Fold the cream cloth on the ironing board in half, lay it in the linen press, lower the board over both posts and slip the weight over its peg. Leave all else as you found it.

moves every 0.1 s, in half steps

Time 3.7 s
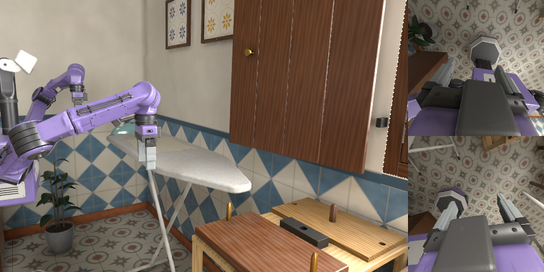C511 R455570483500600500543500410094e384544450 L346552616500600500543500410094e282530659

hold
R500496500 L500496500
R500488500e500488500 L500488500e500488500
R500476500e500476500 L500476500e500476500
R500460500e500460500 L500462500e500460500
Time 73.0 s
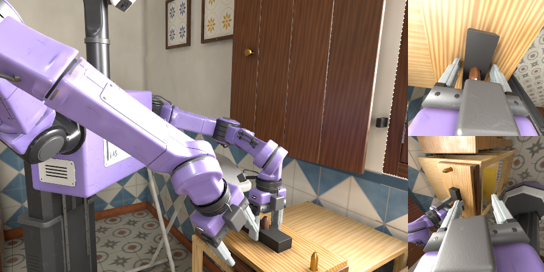C511 R521581386542582539440557444070e431489344 L545605441500600500416500446072e522547521

L500436500e506472501
L498412504e509456505
L490398519e508446521
L482398538500500500504e504444542
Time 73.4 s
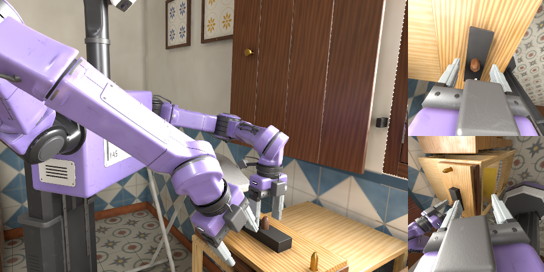C511 R521581386542582539440557444070e431489344 L545594441500600500416500446072e523542522

L469408566e497450571
L457418589500500500508e490456592
L449428606
L444434613502500502513
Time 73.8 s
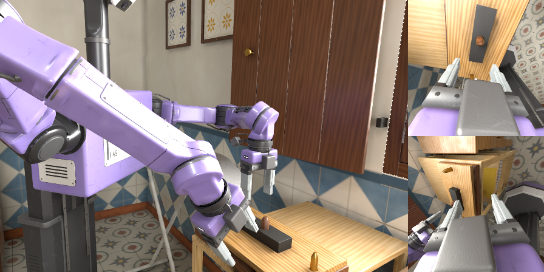C511 R521581386542582539440557444070e431489344 L539580453501600499416500446080e522534535

L444438613
L445442606502500502505
L455454587e462474580
L467466564e470484557
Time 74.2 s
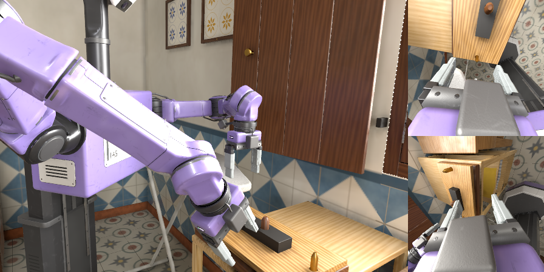C511 R521581386542582539440557444070e431489344 L530570470501600500416501446090e516528551

L480480538e481496534
Le492498515
hold
hold
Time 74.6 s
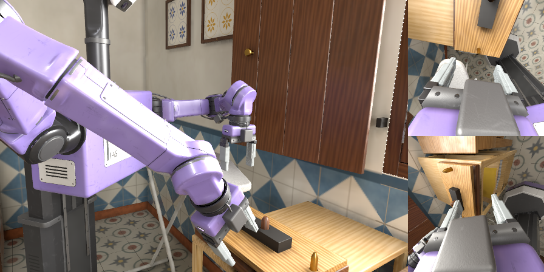C511 R521581386542582539440557444070e431489344 L528568474500600500416500446090e514527556

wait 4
L502502500
hold
hold
L500500500
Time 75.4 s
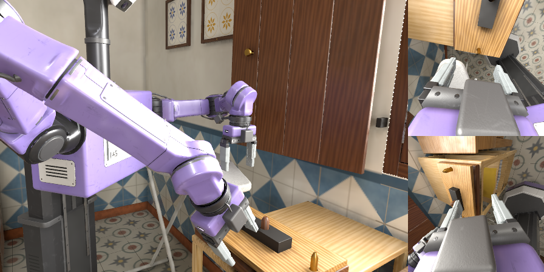C511 R521581386542582539440557444070e431489344 L528568474500600500416500446090e514528556

hold
hold
hold
hold
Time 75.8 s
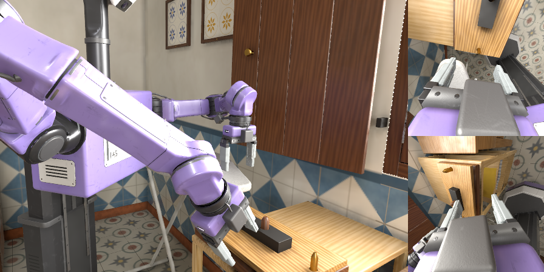C511 R521581386542582539440557444070e431489344 L528568474500600500416500446090e514528556

hold
hold
hold
hold
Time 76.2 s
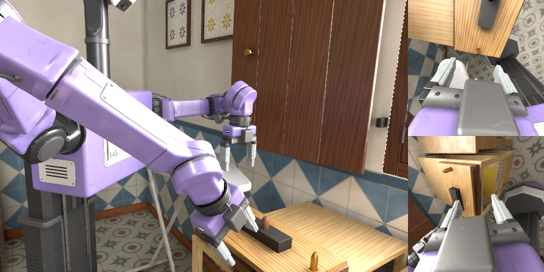C511 R521581386542582539440557444070e431489344 L528568474500600500416500446090e514528555

done
